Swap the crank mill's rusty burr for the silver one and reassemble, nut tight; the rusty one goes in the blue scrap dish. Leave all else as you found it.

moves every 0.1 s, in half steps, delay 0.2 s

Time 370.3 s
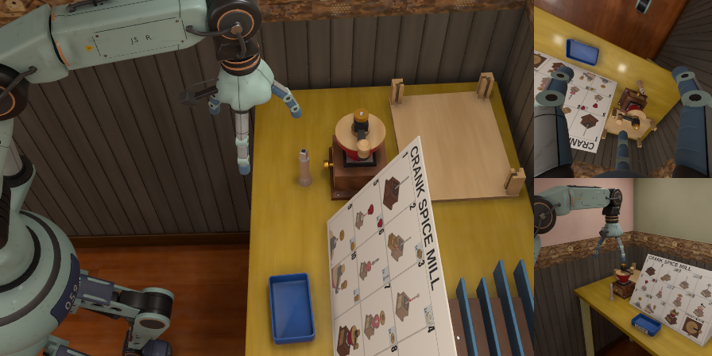C554 R477691417501600500513500599142t500418647i571541647m429541647e391639404

hold
B504502500
B514506500
B528512500
B540518500
B548522500
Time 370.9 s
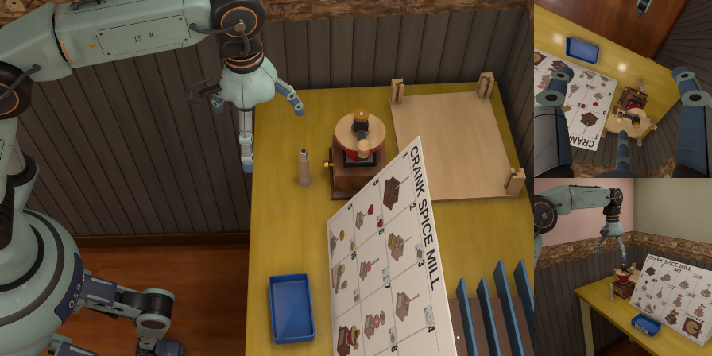C554 R482691419501600500513500599142t500418647i571541647m429541647e397639406

B551524500
B551524501
B547521501
B539517500
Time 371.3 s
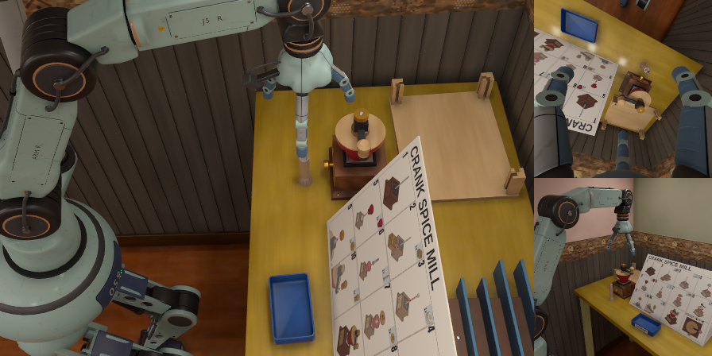C554 R506691427501600500513500599142t500418647i571541647m429541647e420639413

B526512500
B512506500
hold
hold
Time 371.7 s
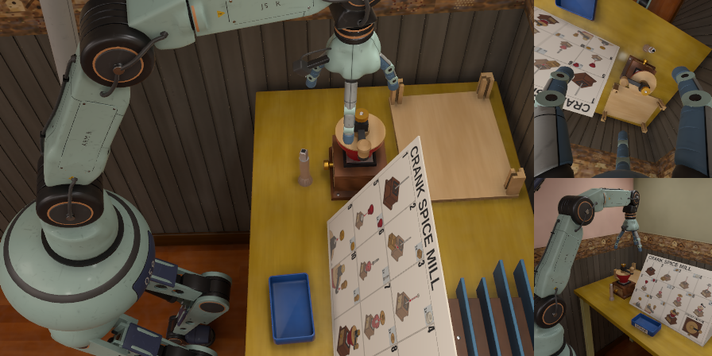C554 R520692431500600500513500599142t500418647i571541647m429541647e434639417

hold
hold
hold
hold
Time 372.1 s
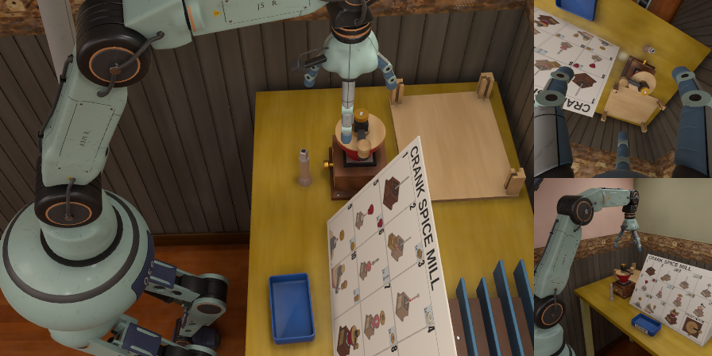C554 R519691430501600500513500599142t500418647i571541647m429541647e433639417

R502502506500508500500t500502500i498499500m502499500
R507508515501520502500t500512500i490494500m510494500
R511514527501538502500i490494500m510494500
R514520535498556501500t500510499i491495499m509495499
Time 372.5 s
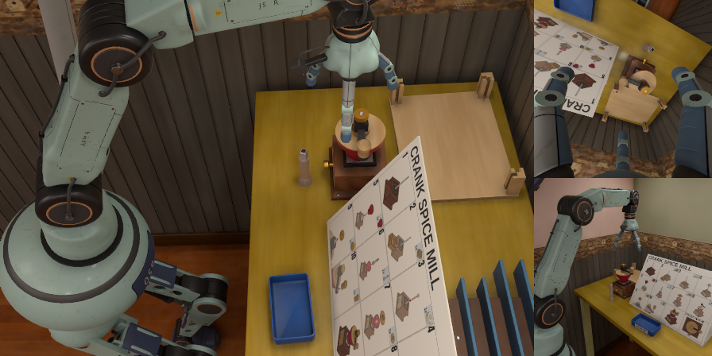C554 R519692431501600500518500598142t500420647i569540647m431540647e433639417

R513522537498570501500t500507499i491495499m509495499
R513522537500578500500t500505500i490495500m510495500
R514524535500580500500t500505500i489494500m511494500
R514524535500580500500t500506500i489494500m511494500
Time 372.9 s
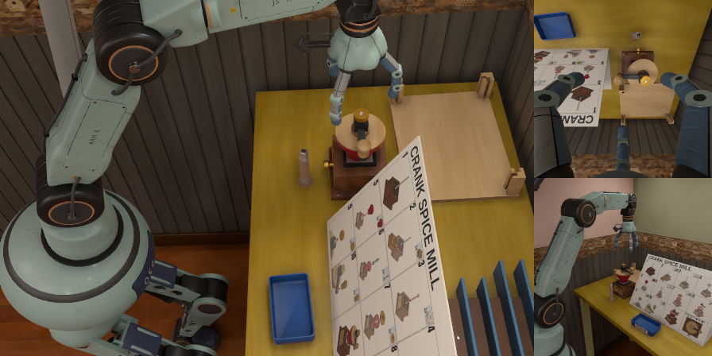C554 R522697440500600500565501576111t500435646i554531646m446531646e438643421

R513524533500580500500t500508500i490494500m510494500
R511526532500580500500t500508500i490494500m510494500
R511530532499578498500t500509500i490494500m510494500
R510532530499576498500t500509500i490494500m510494500
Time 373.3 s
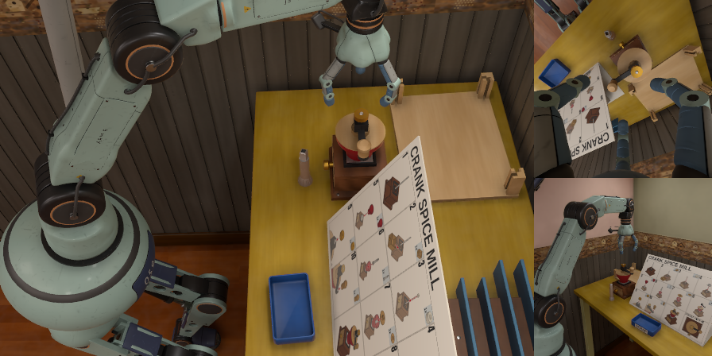C554 R525702447499600500597501525086t500443646i542524647m458524647e442646424

R508530524500562500500t500509500i490494500m510494500
R507528515502546499500t500512500i496497500m504497500
R503522508502530499500t500512500i496497500m504497500
R500514503500516500500t500512500i497498500m503498500
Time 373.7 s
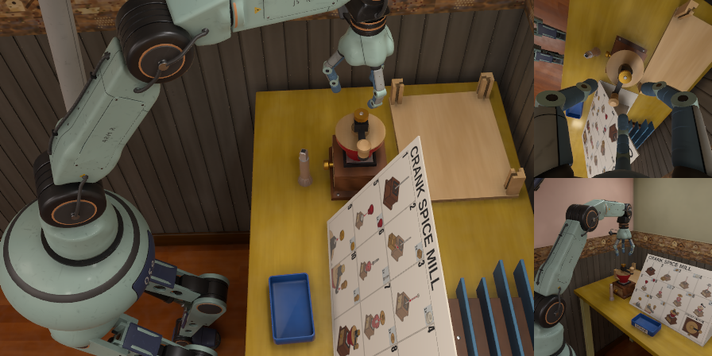C554 R527708452500600500598500481063t500453646i531518647m469518647e444647426

R500506500t500503499i493496498m507496498
R500502500500502500500t500514496i479488492m521488492
Rt500505499i494497498m506497498
Rt500515496i486492494m514492494
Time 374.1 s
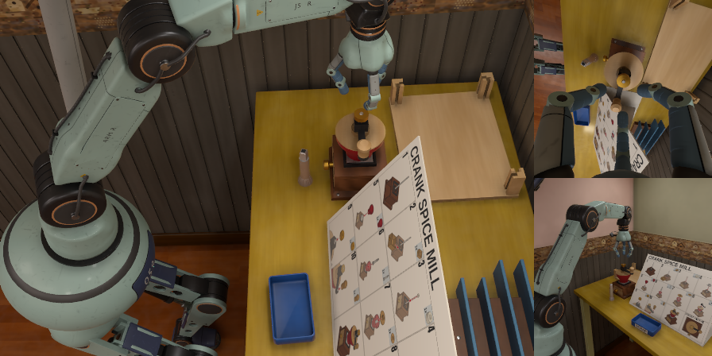C554 R527711453500600500595500470039t500467645i522512644m478512644e445648426

Rt500496502i511507504m489507504
hold
Rt500492503
hold
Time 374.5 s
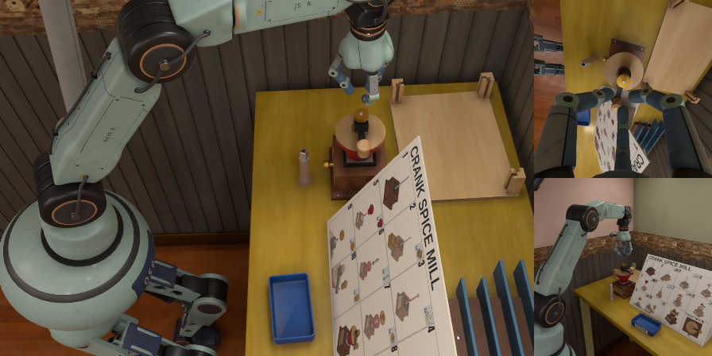C554 R527711453500600500595500470037t500471645i522513645m478513645e445648426

R502500499500502500500
R501506502500514500500
R501512502500528500500
R501522502500550500500
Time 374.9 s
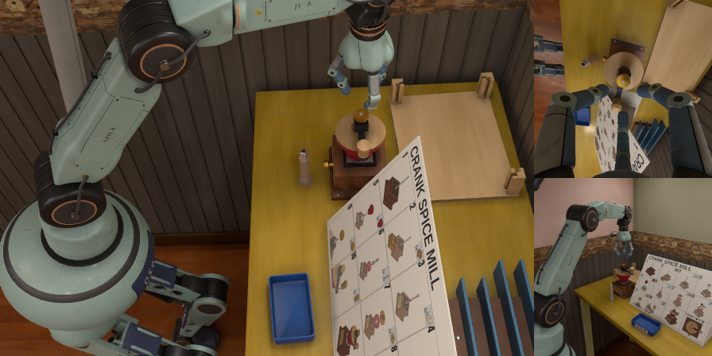C554 R528711453500600500594500466047t500468647i527516646m473516646e445648426

R500528500500570500500
R501530502500582500500
R501530502498584501500
R501528502498584501500
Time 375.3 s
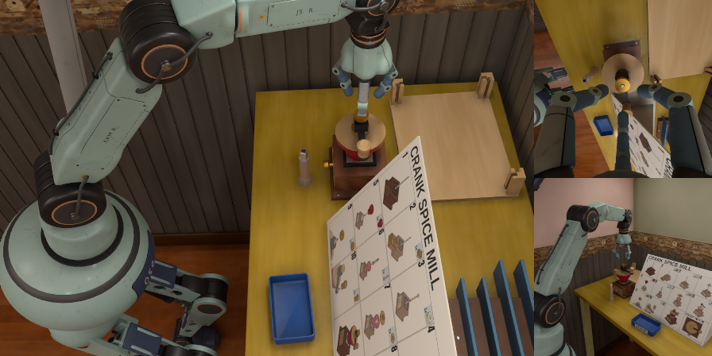C554 R528716453500600500573500432047t500468647i527516646m473516646e445648426

R500526500499584498500
R500524500499584498500
R500520500500584500500
R500518500500582500500
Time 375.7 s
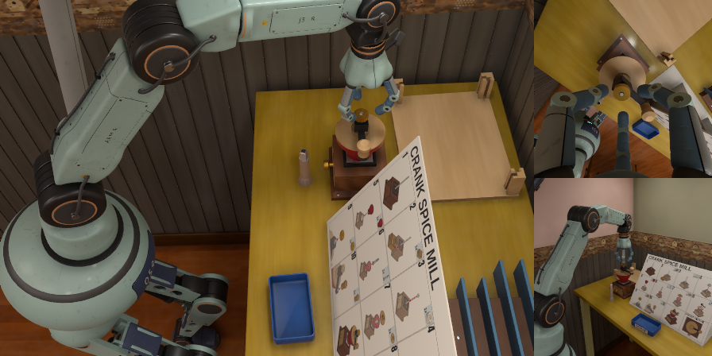C554 R528723454500600500509500400047t500468647i527516646m473516646e446649427

R500516500500582500500
R498510501500578500500
R498506501498574501500
R500502500497572500500
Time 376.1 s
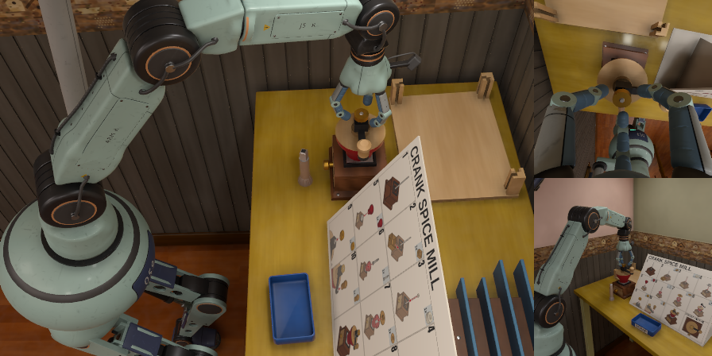C554 R528726454500600500456500410047t500468647i527516646m473516646e447649426

R500500500499568498500
R500500500500552500500
R500500500500530500500
R500500500500514500500
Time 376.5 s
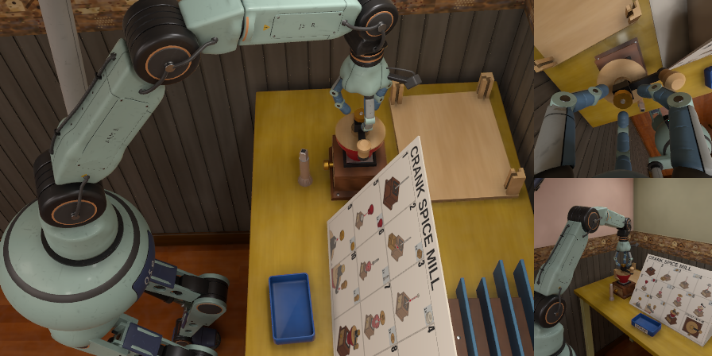C554 R528727454500600500417500445047t500468647i527516646m473516646e446649427

R500500500500506500500
hold
hold
hold
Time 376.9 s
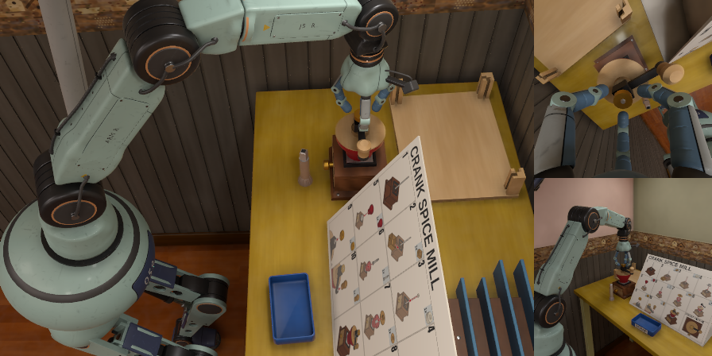C554 R528727454500600500411500454047t500468647i527516646m473516646e446649427

Rt500505500i497498500m503498500
R498502501
Rt500505500i497498500m503498500
Rt500503499i496498499m504498499
Rt500514495i483490493m517490493
Rt500505498i495497498m505497498
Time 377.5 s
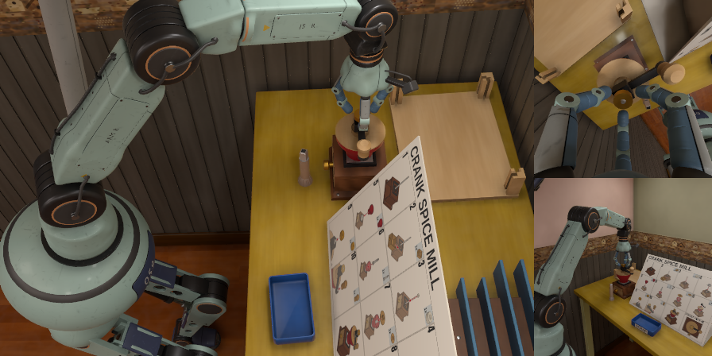C554 R528727454500600500411500454039t500473647i524514646m476514646e446649427

Rt500501502i501500502m496502502
Rt500502500i496498500m505497499
Rt500510496i486492494m515491494
Rt500508496i488493494m513493494
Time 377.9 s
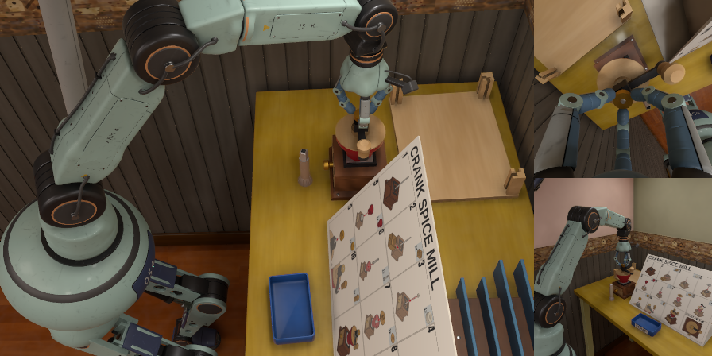C554 R528727454500600500411500454028t500478645i519511645m480512645e446649427

R500500500500498500500t500509496i488493494m513493494
R500500500500484500500t500509496i487493493m514492493
R500500500500470500500
R500500500500464500500m514493493
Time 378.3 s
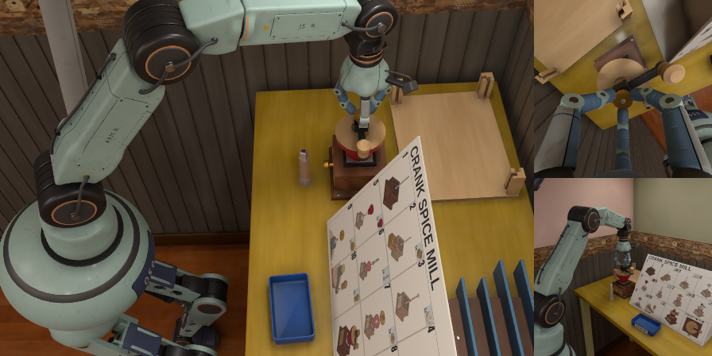C554 R528727454500600500412500453024t500480645i517510645m481510645e446649427

R500500500500464500500i489492494
R500500500500464500500
R500500500500464500500t500511494i488488492m518495491
R500500500500464500500t500513494i487486491m522495490
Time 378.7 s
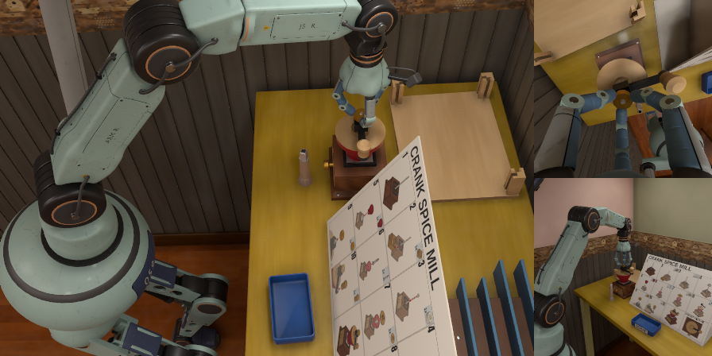C554 R528727454500600500428500430024t500480645i515512644m480508645e447649427

R500498500500462500500t500515493i486484489m525495488
R498498501500462500500i488482490m525496488
R498498501500462500500m526498488
R498498501501462502500i489481490
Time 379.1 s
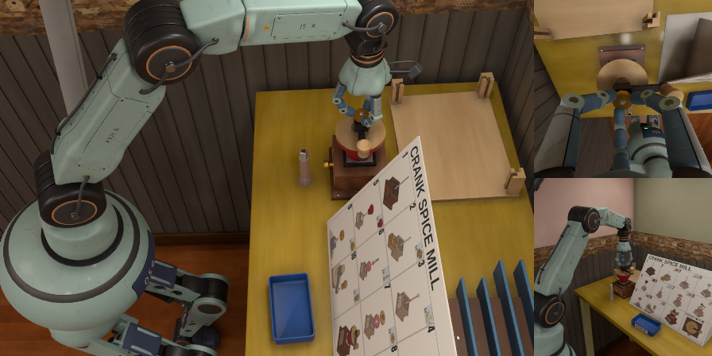C554 R528727454500600500450500413023t500481645i513513644m479505644e447649427

R500500500501462502500
R500500500502464499500i487482489m525497488
R502500499502462499500i483485488m522493488
R503500498500448500500i481487488m519491489
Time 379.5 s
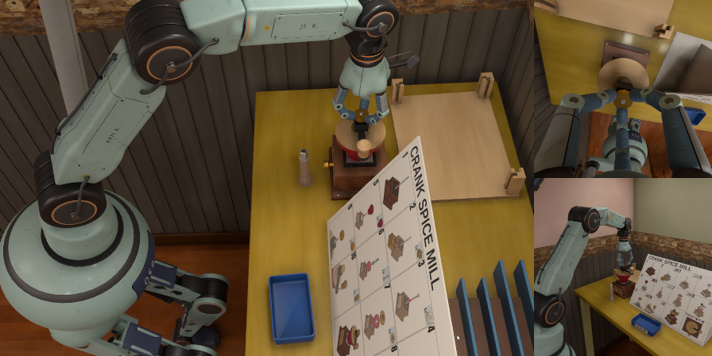C554 R528727454499600500473500404023t500481645i517509645m483510644e447650427

R504500499500430500500
R504500499502414499500
R504500499502406499500
R503500500500438500500
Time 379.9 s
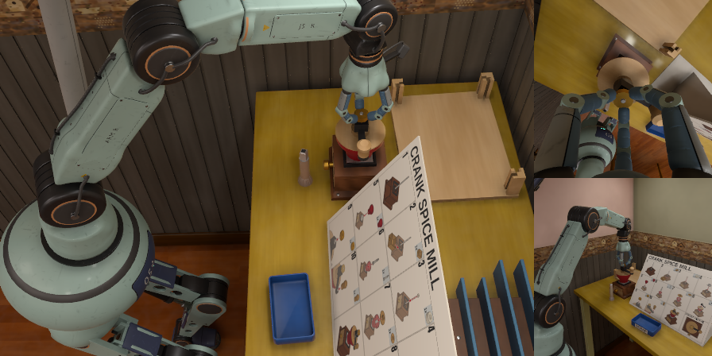C554 R527727454500600500513500401023t500480645i518508645m484511644e447649427

R503500500500478500500
hold
hold
R503500500500458500500t500513493i482489489m517492490
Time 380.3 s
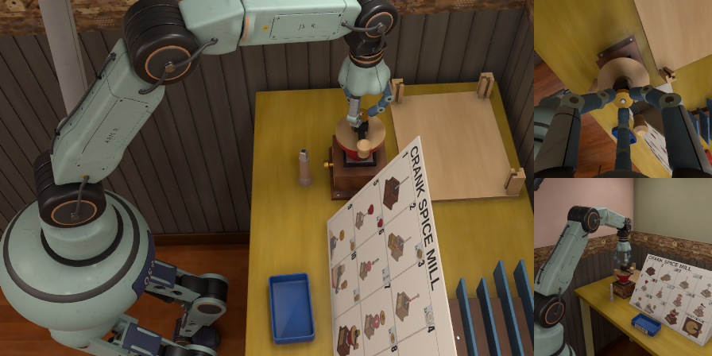C554 R527727454500600500555500417023t500480645i518508645m484510644e446649427

R503500500500414500500t500511495i485491492m514493493
R503500500502400499500t500510496i487492493m512494494
R503500500502398499500t500509496i488492494m511496495
R503500500500398500500t500508496i490493494m510497495
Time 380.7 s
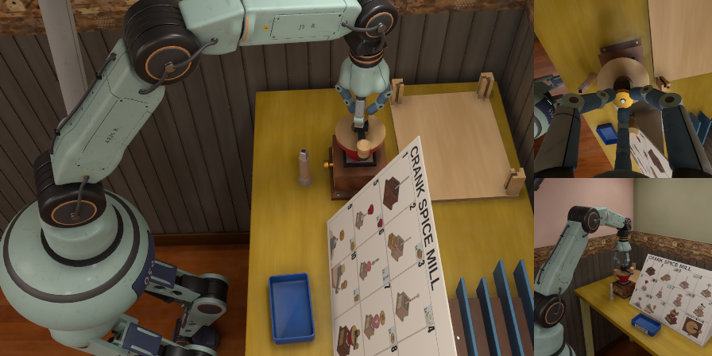C554 R528727454500600500585500447023t500480645i518508645m484510644e446649427

R500500500500396500500i490493495m509497496
R500500500500396500500i491494495
R500500500500398500500t500507497m508497496
R500500500502398499500
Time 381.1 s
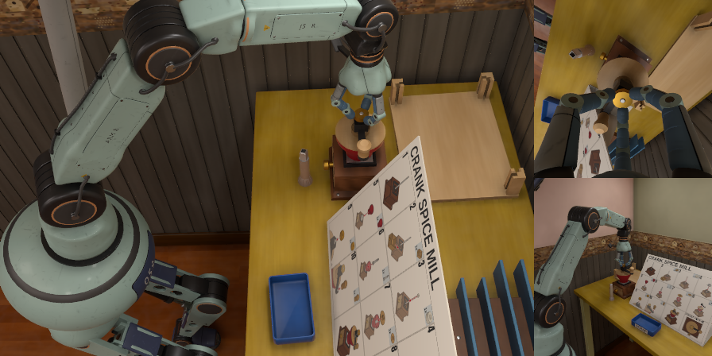C554 R528727454500600500598500522024t500479645i519508645m483509644e446649427

R500500500502396499500
R500500500500396500500m508497497
R500500500500398500500
R502500499500396500500
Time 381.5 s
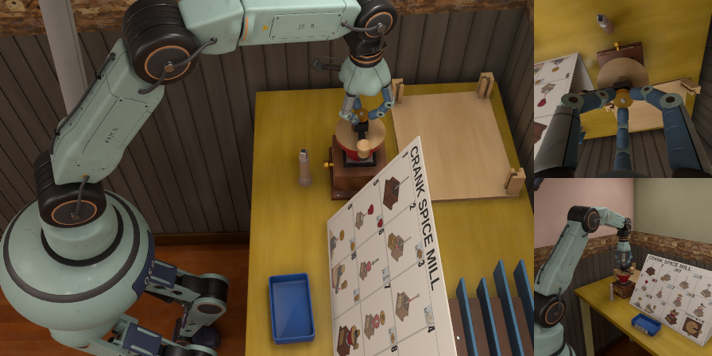C554 R528727454501600500562499579024t500480645i519509645m483510644e446649426

R502498499500398500500
R500500500500398500500
R500500500500396500500
R502498499500396500500
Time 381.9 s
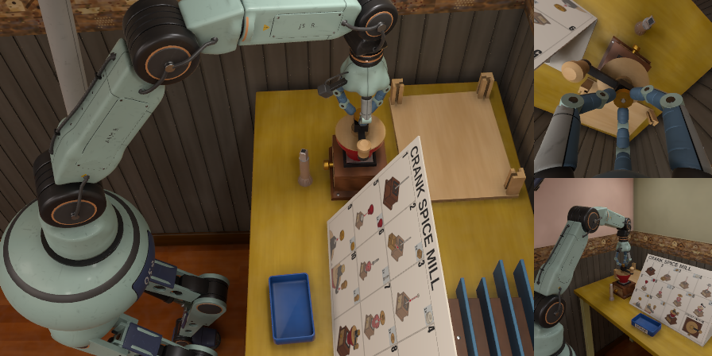C554 R528727454500600500479500598024t500480645i519509645m483510645e446649427

R502500499500396500500
R500500497502396499500
R500500497503398500500t501505498m508496496
R502500499500398500500
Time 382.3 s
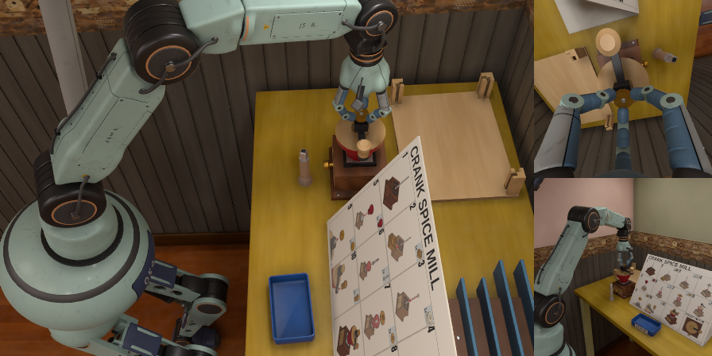C554 R528727454500600500422500562024t500480645i519509645m483510645e447649427

R502500499500404500500i492493496
R502500499500440500500
R502500499
hold
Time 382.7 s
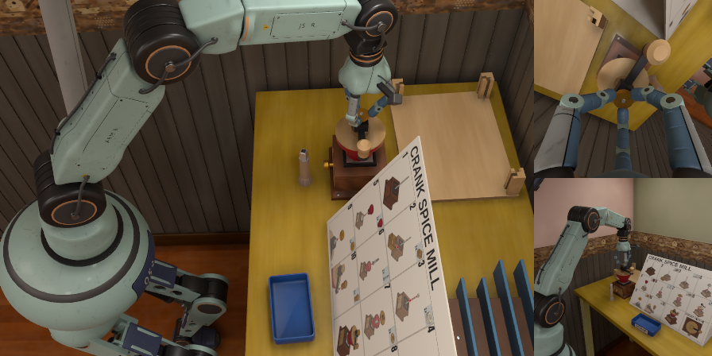C554 R528727454500600500401500485024t500480645i518510645m482510645e447649427

hold
Rt500503499i496496498m504498498
Rt500499500i499500500m501500500
Rt500498500i502501500m498501500
Rt500497500i503501500m498501500
Rt500498500
Ri501500500
